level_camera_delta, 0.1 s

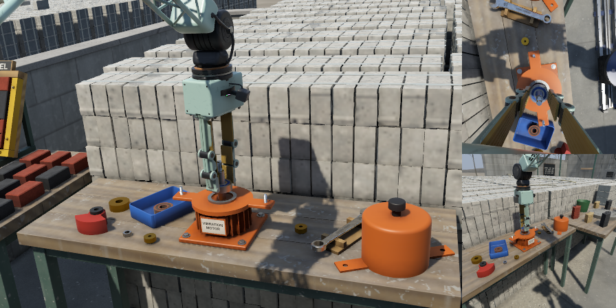R -58 462 1117, 0 100 -1, -60 -1 -80, 50. Camera 1402, -2 34 94, 100 7 0

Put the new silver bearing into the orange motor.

R500521500500500500491
